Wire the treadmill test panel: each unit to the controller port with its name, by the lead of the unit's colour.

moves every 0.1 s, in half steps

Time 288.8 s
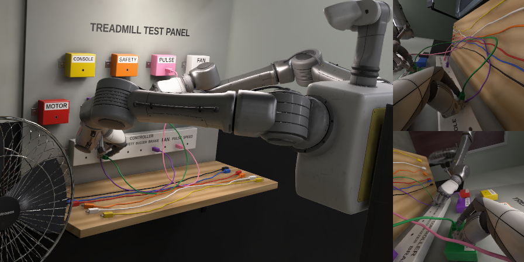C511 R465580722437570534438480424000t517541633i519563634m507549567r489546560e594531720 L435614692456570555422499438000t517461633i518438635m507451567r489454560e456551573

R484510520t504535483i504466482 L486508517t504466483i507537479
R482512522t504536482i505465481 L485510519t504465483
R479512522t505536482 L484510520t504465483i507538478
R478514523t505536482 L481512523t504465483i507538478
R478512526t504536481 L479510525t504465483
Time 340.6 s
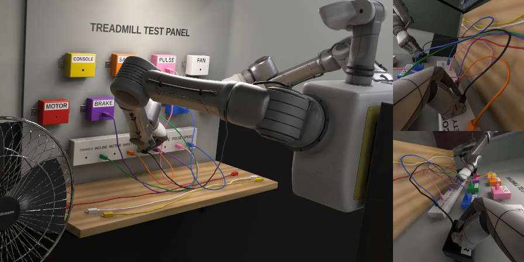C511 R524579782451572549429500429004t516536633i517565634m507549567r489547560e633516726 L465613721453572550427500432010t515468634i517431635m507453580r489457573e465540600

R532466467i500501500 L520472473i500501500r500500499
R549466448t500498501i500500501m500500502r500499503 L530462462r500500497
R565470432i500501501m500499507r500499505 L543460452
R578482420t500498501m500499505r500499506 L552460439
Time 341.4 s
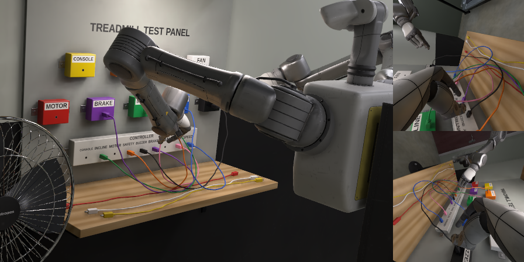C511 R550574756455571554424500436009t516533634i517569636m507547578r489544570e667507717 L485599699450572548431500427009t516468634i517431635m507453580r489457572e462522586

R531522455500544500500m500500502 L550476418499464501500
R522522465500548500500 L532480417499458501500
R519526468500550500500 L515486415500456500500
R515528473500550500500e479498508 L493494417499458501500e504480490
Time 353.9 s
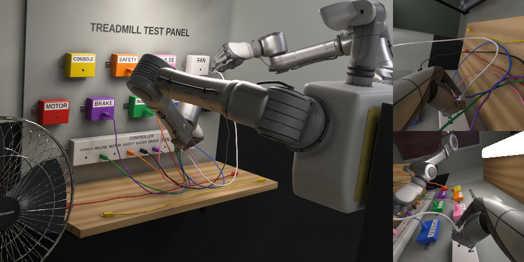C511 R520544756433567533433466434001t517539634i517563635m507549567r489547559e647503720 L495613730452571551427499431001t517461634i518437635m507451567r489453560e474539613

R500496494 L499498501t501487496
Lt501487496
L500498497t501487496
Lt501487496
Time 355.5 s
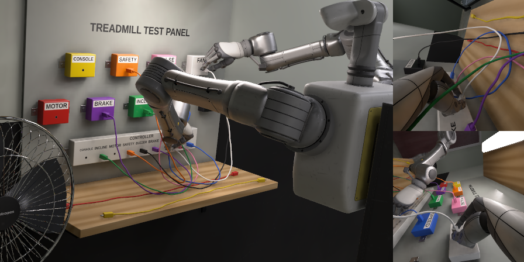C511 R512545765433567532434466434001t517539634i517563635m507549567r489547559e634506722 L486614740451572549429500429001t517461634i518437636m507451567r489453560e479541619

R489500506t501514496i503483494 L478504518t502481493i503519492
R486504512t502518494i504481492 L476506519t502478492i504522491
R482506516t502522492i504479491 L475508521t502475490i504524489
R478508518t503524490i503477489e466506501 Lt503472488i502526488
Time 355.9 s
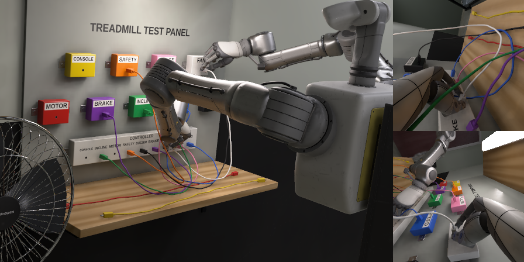C511 R511544767433567533433466434001t517538634i520561635m507549567r489547560e631507723 L484614742451572549429500429000t517462634i522439635m507452568r489453560e482542622

R476510519t503527489i502475488 L482510513t503470487i500526487
Rt503528488i502473487 Lt504470487
Rt503527488 Lt504469487
R482508516t503527488 Lt503469487
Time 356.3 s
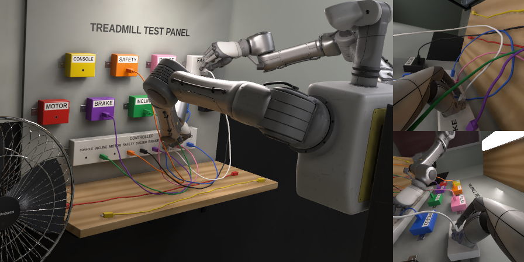C511 R510545767433567532433465434000t517539634i519561635m507549567r489547560e628507722 L484614742451572549429500429000t516462634i519440634m507452568r489453560e482543622

Rt503528488 Lt503469487
Rt502521492i502479491 Lt503470487i503525488
R489504509t501507498i501493498 L487506507t502478491i501518492m500500503r500501502
R494502503t500499500i501500500 L493502502t500493497i499503498m500502507r500503507
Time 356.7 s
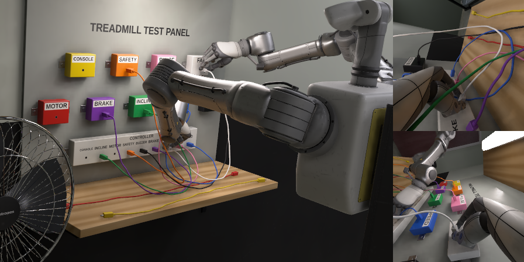C511 R510545767433567532433466434000t517539633i517562635m507549567r489547560e629507722 L484614742451572549429500429000t516463634i519440634m507452568r489453560e482543622

R499500499i501500500 L496498499t499503500i499493501m499501509r500501507
R504498493t500499500i500500499 L497496494t499505500i499491501m499500505r500502508
R507494490i501500499 L501494493i499491502m500500502
R510490487t499497500i500502500 L504490490t499506501i499492501m500500502
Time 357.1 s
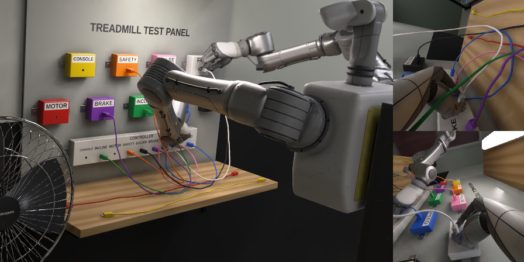C511 R510545767433567533433466434004t516537634i518565635m507549567r489547560e632506722 L484614742451572548430500429006t516466633i517434635m507453577r489457570e480542621

R519480482t499497500i500502500 L515478481m500500502
R529472478 L526466470t500501501m500500502
R546470463i499502500m500499505r500498505 L543454452t500499500i499501500m500500502
R558470450t500499500m500499506 L556450435i500503500e482442469
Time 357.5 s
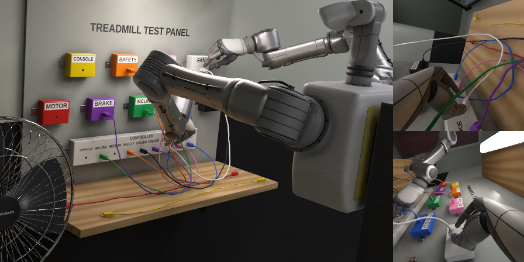C511 R516541763433567533433465434008t516534634i518567635m507549568r489546562e640502721 L489609737451572549430500429012t515469635i516428635m507453579r489457571e477535616

R570478434i499502500m500500506r500499506 L567450417t500499500e481438462
R577488421i499501500m500497505r500499506 L574454407t500499500e482444461
R578498414500506497500t500499501m500498505 L575460400499494499500
R578508414500516494500m500499504r500499503 L566462395497488500500
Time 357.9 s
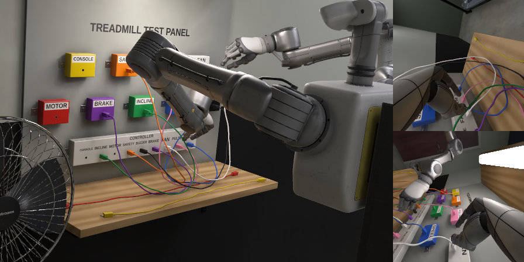C511 R529538751433566534433466435008t516533634i517569635m507546576r489544569e661500715 L502600721451572549430500429010t515468634i517431635m507453580r489457571e473523607

R576524420500528492500m499501504 L545470386497476500500
R570540432500538489500m499501502 L519478381499464501500
R559558449498542487500m500501502 L483488382500456500500e489474465
R547570468500542489500e531520493 L452498388499452501500e486480462
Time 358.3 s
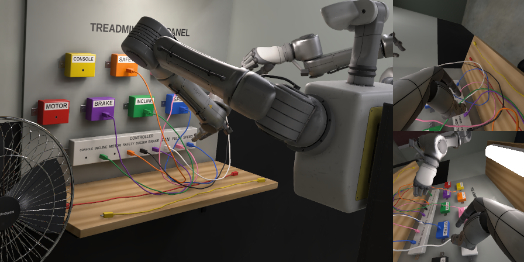C511 R547546735449570550415471455009t516533634i517569635m507547580r489543571e678500708 L508594694441572536449501414009t516468634i517431635m507453580r489457571e470516599

R538580486500544489500e510538512 L428506399499448501500e483488459
R533586501500544486500e491538524 L418512406499448501500e483496459
R527584506501544487500 L417510410499448501500e483502462
R523582508501544487500 L417510410499446501500e485502464
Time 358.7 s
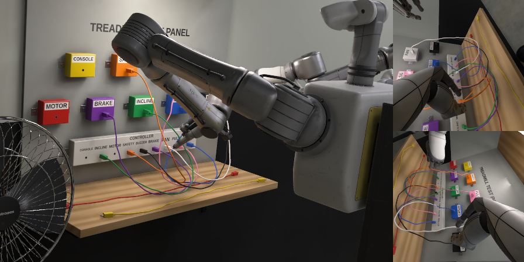C511 R555562735471574561404478481009t516533634i517569635m507547580r489543571e678507712 L494595676432572516478501403009t516468634i517431635m507453580r489457571e465515589

R520580508503542489500 L417510410499446501500e488504466
R521580509501544487500 L417510410499448501500e488506464
R522582512501544487500e422520539 L414510410497448503500e485506458
R520584514501544487500e418536541 L413512409497448503500e486506457
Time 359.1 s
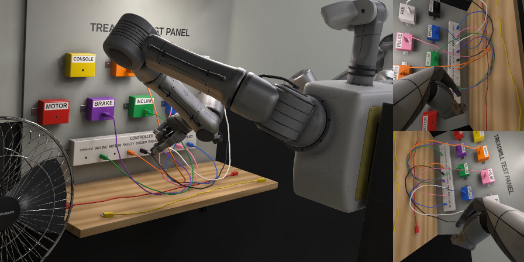C511 R561579737497575566402486512009t516533634i517569635m507547581r489543571e665510719 L477597656431572490515501401009t516468634i517431635m507453580r489457571e462515579

R520588514503544489500e412538538 L413518409499448501500e486512454
R523590514503544489500e405536534 L414526408500448503500e486518454
R523594516501544487500 L421544409500450503500e483530462
R520598519501544487500e412566529 L430562414499454501500e484540474
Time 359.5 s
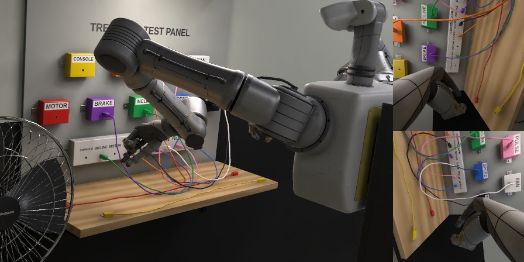C511 R567599741524574563409493542009t516533634i517569635m507547581r489543571e647518726 L460602637438571466549501413009t516468634i517431635m507453580r489457571e459519569

R506602528503538489500e416580525 L437582430499464501500e485554486
R488602536503530491500e414576518 L439594451499474501500e487562496
R457582542501518496500e415558508 L429582494499486501500e492554514
R433558544e421544502 L417562532e498540528
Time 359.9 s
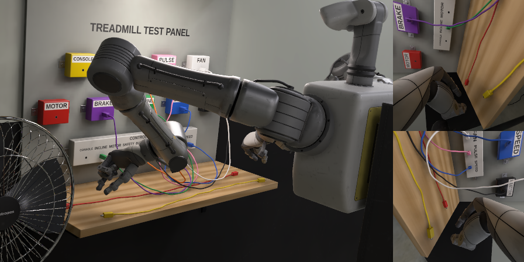C511 R566621748545571555423499564009t516533634i517569635m507547581r489543571e631533730 L444621625448571452569501427009t516468634i517431635m507453580r489457571e456530567

R425534542e431530498 L421536555e502526535
R429516535e439520495 L431516559e505518538
R440504526 L446502554
R454498520 L460498542
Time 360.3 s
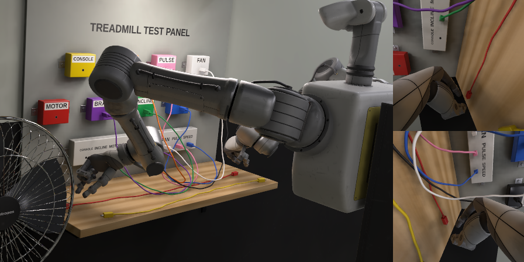C511 R551627756546570554424499565009t516533634i517569635m507547581r489543571e618537729 L429627636449570451569500428009t516468634i517431635m507453580r489457571e457534574

R472498512 L479498525
R487498505 L492498512
hold
hold
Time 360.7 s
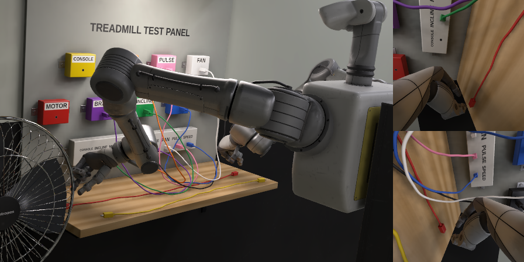C511 R547627757545571555424499564009t516533634i517569635m507547581r489543571e616538728 L426627640448571452569501427009t516468634i517431635m507453580r489457571e457535576

hold
hold
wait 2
R501498501 L503496500
R503498503
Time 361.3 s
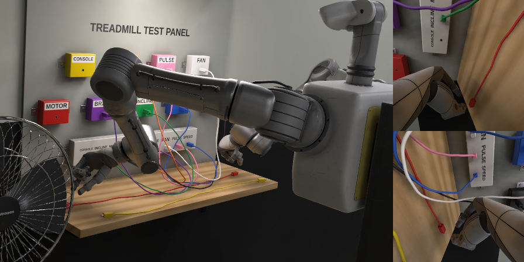C511 R547627757545571555423499564009t516533634i517569635m507547581r489543571e616538728 L426627640448571452569501427009t516468634i517431635m507453580r489457571e457535576

hold
hold
hold
R500510494 L493508490
R498524493 L483518484
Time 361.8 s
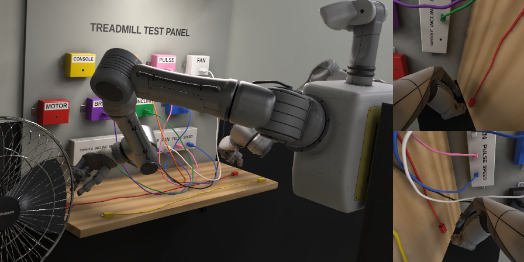C511 R547628757545571555423499564009t516533634i517569635m507547581r489543571e616539728 L425628639448571452569501427009t516468634i517431635m507453580r489457571e457535576

R498532496 L480526481
R499530499 L481528485e499518501
R501526499 L487530488
R503522500t500502500 L494526492t500498500i500502500
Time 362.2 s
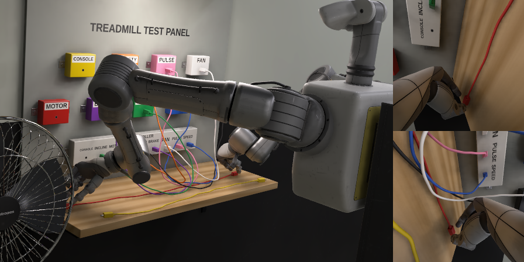C511 R547635757545571555423499564009t516533634i517569635m507547581r489543571e614544728 L421634636448571452569501427009t516468634i517431635m507453580r489457571e456539575

R504516501t501506500i500496500e490510499 L500520494t501495500i500505500
R504512501 L498514496t501495500
Rt501505500i500496500 L500508497t501495500i501505500
R501502499t501505500i500496500 Lt501495500i501505500
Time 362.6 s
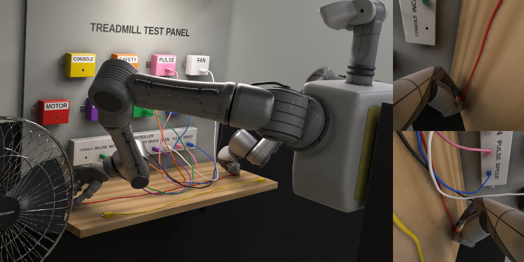C511 R547637758545571555423499564002t516538635i517565636m507547581r489543571e613545728 L420637636448570452569501427003t516463635i517436636m507453580r489457571e456541575

Rt500505499i500496499 Lt500498499i500502499
R501498499t501515495i502486495m500500497r500500498 L501498499t501488496i502512496m500500498r500500499
R501494499t503525490i505476490r500500497 L503494500t502478491i504522490m500500496r500500497
R500488497t503527488i505474489m500500496r500500497 L504488501t503470487i505528487
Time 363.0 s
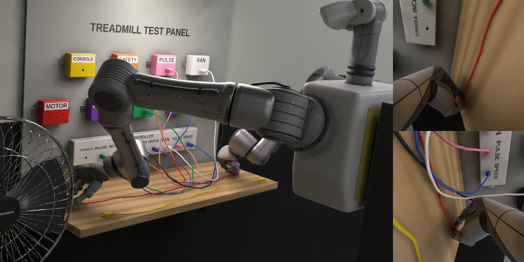C511 R547635758545570555424498564000t517541634i526562635m507547578r489544568e613545728 L421636636448571452569501427000t517461634i518438635m507453577r489457569e456541575

R501482490t503527488i500474488m500500497r500500497 L508478500t502479492i503520492m500500497r500500497
R501474487t503529487i496473487m500500497r500500497 L511470500t501488496i501512496m500500497r500500497
R498462484t503529487i502471486m500500497r500500497 L517460500t501488496m500500497r500500497
R498460482t503529487m500500497r500501497 L523460499t501488496m500500497r500499497e503476503
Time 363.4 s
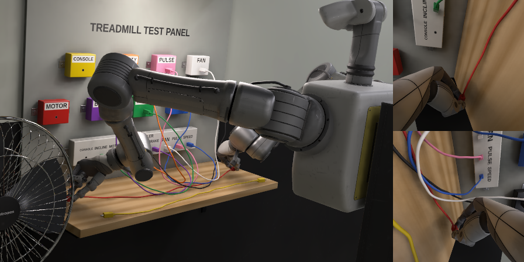C511 R547631756545571555423499564000t517541634i520563635m507547574r489544565e614542728 L422631636448571452569501427000t517461634i517437635m507453574r489457566e456537573

R501474487t504529487i503471486m500500497r500501497 L516474501t501488496m500500497r500499497e503480506
R501488496t503529487m500500497r500501497 L506490500500500500500t501488496m500500497r500499497
Rt503529487m500500497r500501498 Lt501488496m500500497r500499497
Rt503529487m500500497r500501498 Lt501488496m500500497
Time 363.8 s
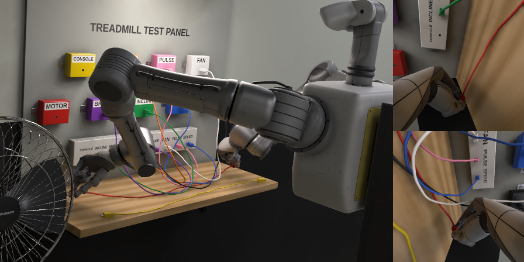C511 R546628754545571555423499564000t517541634i517563635m507548570r489545561e615540728 L424628636448571452568501427000t517461634i517437635m507452570r489455561e456535573

Rt503530487m500501498r500501499 Lt501488496m500499498r500499499
R503498497t503530487m500501498r500501499 Lt501488496m500499498r500498499
R501496496t503530487 L503496497t501488496
R498482482500494500500t503530487e494484497 L503486497500508500500t501488496
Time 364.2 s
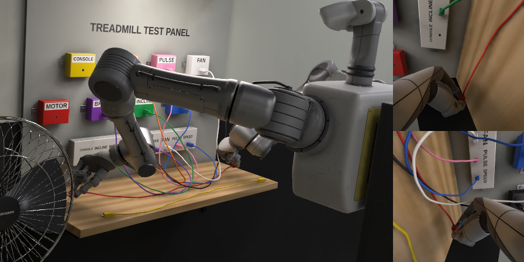C511 R546628754545571555423499564000t517541634i517563635m507549568r489546560e614540728 L424628636448571452568501427001t517461634i517437635m507451568r489453560e456535573

R495464462500486500500t503530487 L504476498500516500500t501488496
R493442441500480500500t503530487 L504464496500522500500t501488496
R489426427499474499500t503530487 L505456494500528500500t501488496i502513495e496480452
R479420417499466499500t503530487 L506450497500534500500t500488496e494486434
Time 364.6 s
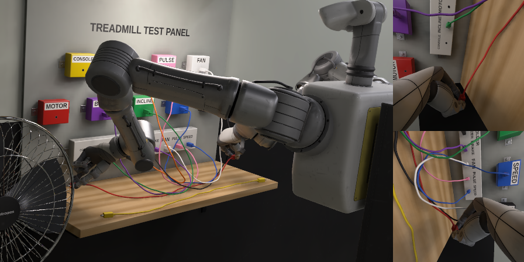C511 R543615741535571561413499550000t517541634i517563635m507549567r489546560e617531728 L425620636440570462554501416001t517462634i517438635m507451568r489453560e456530565

R471424409499462499500t503530487 L504450496500538500500t501485495i503516494
R458436405500462500500t503530487 L503452497500540500500t501482494i503518493
R448448404500460500500t503530487e470468485 L503452497500540500500t502479492i504521491
R436464404499458499500t503530487e457474484 L503454497500540500500t502476491i504523490
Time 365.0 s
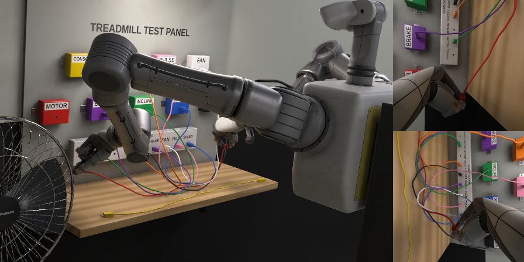C511 R533603722516571569403499523000t517541634i517563635m507549567r489546560e614523726 L425610637432570481528500404000t517461634i519438635m507451568r489453560e456526550

R430476409499458499500t503530487e450484483 L503454497501540499500t503474489i505526488
R424484412497456500500t503530487e451494484 L503454497501540499500t503473488i502527486
R421490412497456500500t503530487e449502484 L504454498500540500500t503473488
R423492413499456501500t503530487e449500482 L503454500500540500500t503473489
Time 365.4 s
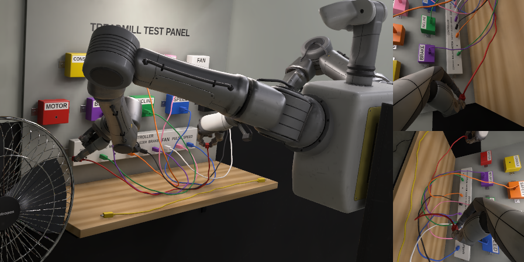C511 R518600705497571570400501496000t517541634i517563635m507549567r489546560e604520722 L425602637429570498503500400000t517461634i518438635m507451567r489453560e459521537

R421494415499454501500t503530487e448500479 L503454500500540500500t503473489
R420494416499454501500t503530487 L503454500501540499500t503473488i504527487
R420492416497456500500t503530487 L503452503501538499500t503473488
R417494419497458500500t503530487e447508475 L502454504499540499500t503473488
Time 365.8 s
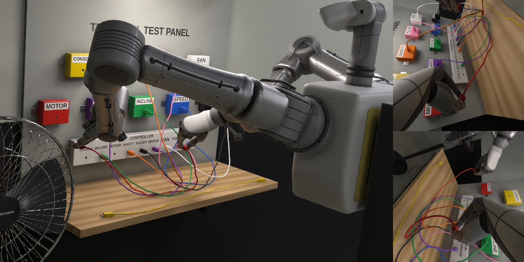C511 R497599685473572564408501461000t517541634i517563635m507549567r489546560e592520717 L425592638432570521471500404000t517461634i518438635m507451567r489453560e462518527

R413498426499458501500t503530487e445512473 L499452507499540499500t503473488
R404508448499458501500t503530487e448526476 L497452511500540500500t503473488
R396520476496462502500t503530487e453540480 L493454516500538500500t503473488
R397530516496464502500t503530487e466552490 L485460522500538500500t503473489
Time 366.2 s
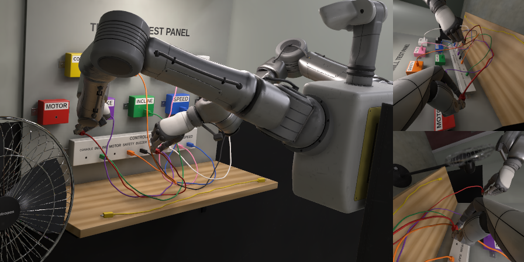C511 R475602675457572554423501437000t517541634i517563635m507549567r489546560e581523711 L424583642441570539445500417000t517461634i518438635m507451567r489453560e464513525

R407538546499466501500t503530487e476562496 L478466526499536499500t503473489e490500534
R424540563499478501500t503530487e477564495 L475476529499530499500t503473488
R438538565497490503500t503530487e476558491 L474482530500524500500t504473488
R453530555t503530487e476548488 L474488530501514499500t504473488
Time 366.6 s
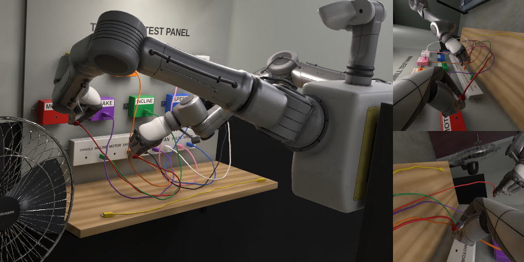C511 R460609685450573547432500427000t517541634i517563635m507549567r489546560e576534709 L419579647450571549430500429000t517461634i518438635m507451567r489453560e462513532

R464522541t503530487e483540489 L477492528t504473488
R481512526t503530487 L485494519t503480492i503521491
R493504513t503530487 L495496509t502488496i501513495
Rt503530487 Lt502489497i501512496
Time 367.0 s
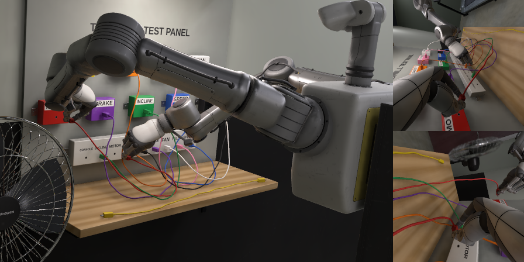C511 R454613691449573547432500427000t517541634i517563635m507549567r489546560e573538708 L415578652451571551428500430001t517461634i517438635m507451567r489453560e461514538

Rt503530487
Rt503530487 Lt502488496
Rt503530487
Rt503530487
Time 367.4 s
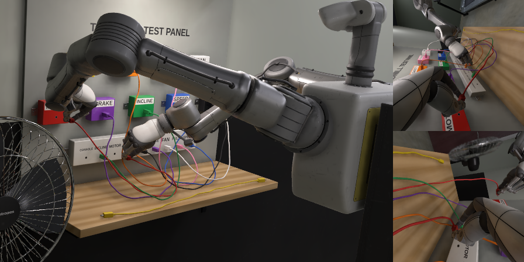C511 R455613691449572547432500427000t517541634i517563635m507549567r489546560e574539708 L415578652451571551428500430001t517461634i517437635m507452567r489453560e461514538

Rt503530487
R504498501t503530487 L506498500
Rt503530487 L506496500
Rt503530487
Rt503530487
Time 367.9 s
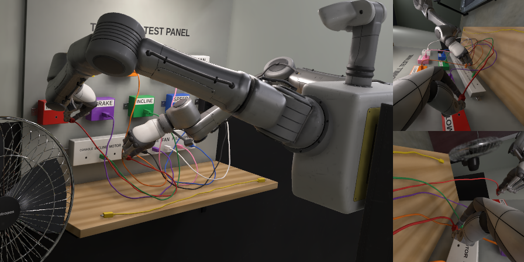C511 R455613691449572547432500427000t517541634i517563635m507549567r489546560e574539708 L415578652451571551428500430001t517461634i517437635m507452567r489453560e461514538

Rt503530487 L504498501
Rt503530487
R502498504t503530487 L500498503
R493500513500498500500t503530487 L490500510
R485504522t503530487 L479502519
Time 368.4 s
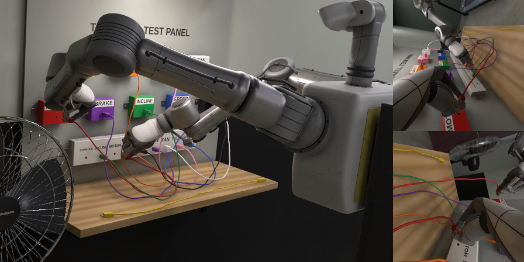C511 R453613693449572546432500426000t517541634i517563635m507549567r489546560e573539708 L414578653451571551428500430001t517461634i517437635m507452567r489453560e460515539

R480504530500498500500t503530487 L474504525497500500500
R481504529t503530487 L474502525
R484500523501498501500t503530487 L479500522
R488498516t503530487 L488498516500500500500
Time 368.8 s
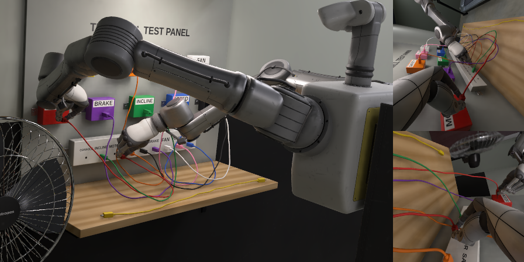C511 R449614699448572546434500425000t517541634i517563635m507549567r489546560e571541706 L408580658452572550428500431001t517461634i517437635m507452567r489453560e459517547

R492496512t503530487 L492496512
R493496510t503530487 L493496510
R493498510t503530487 L492496509
R493500510t503530487 L492498512
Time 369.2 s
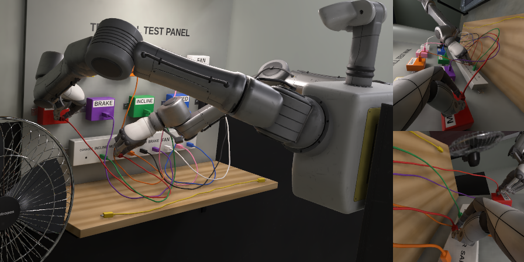C511 R447614700448572546434500425000t517541634i517563635m507549567r489546560e569542704 L406579660452572550428500431001t517461634i517437635m507452567r489453560e458518550

R495500509t503530487 L486502517t502486496i503516494
R492502512t503530487 L482506522t502483494i503519492
R488506516t503530487 L478506523t503480493i504522491
R485506519t503530487 L482508522t503477491i504523490
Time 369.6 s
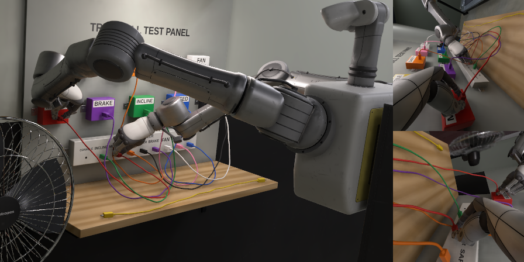C511 R446614701448572546434500425000t517541634i517563635m507549567r489546560e567543702 L404579662452572550428500431000t517461634i520438635m507452567r489453560e458519555

R482508519t503530487 Lt503474489i502526488
R482508522t503530487 Lt503474489i499528486
Rt503530486 Lt503474489
R484508520t503530486i505472487 Lt503473489
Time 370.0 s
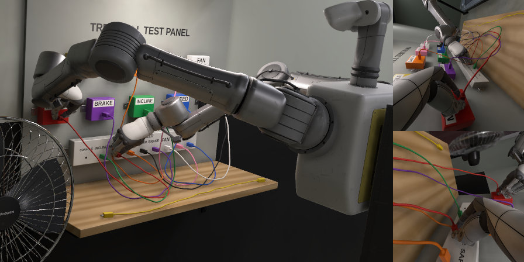C511 R445614702448572545434500425000t517540634i517563635m507549567r489546560e566544701 L404579662452572550428500430000t517460633i517438635m507452567r489453560e458520556

Rt503530486 Lt503473488i505527487
Rt504530486 Lt503473488
Rt503530487 Lt503473488e500496517
Rt504530487 Lt503473488e503486523
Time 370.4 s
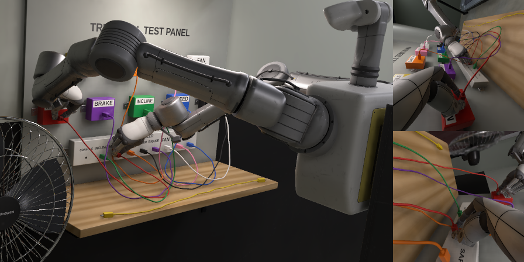C511 R445614702448572545434500425000t517540634i519563635m507549567r489546560e565544701 L404580662452572550428500430000t517460633i518438635m507452567r489453560e458519557

Rt504530487 Lt503473489e506480528
Rt504530487 Lt503473489e508480529
R489506517t503527489i503475489m500500501r500500501 L488504516t501486496i502514495
R496502510t501514495i501487495m500499505r500498505 L496502510t500500499i500500501
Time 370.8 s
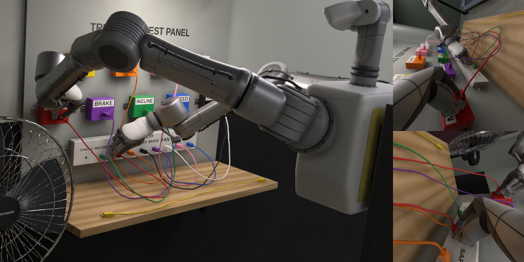C511 R445614702448572545434500425000t517540634i518563635m507548568r489546561e566544701 L404579662452572550428500430000t517461633i518437635m507452567r489453560e459515559

R502500504t499498499i499501499m500499506r500497507 L502500504t500501500i500499500
R504498501t499493500i498506500m499499506r500499506 L506498500
R508496500t499492501i498506501r500499506 L507494498t500501500i500500499
R511492497t498492501i498505501m500500502r500500505 L510492498t500502500i500500499e497510492
